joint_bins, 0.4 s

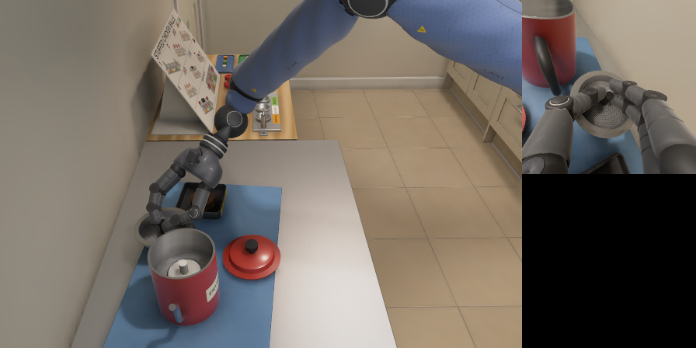R joints 121 21 136 88 76 -8 -152, 883 -598 90, 72 44 -54, 63 -74 24, 5, tips 0 -16 176, 15 8 177, -15 15 179. Torso joints 598. Camera 891 100 730, -25 -75 -61, -95 31 0

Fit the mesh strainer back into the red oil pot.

155 112 116 144 120 130 148 0 128 128 128 128 128 128 128 128 128 128
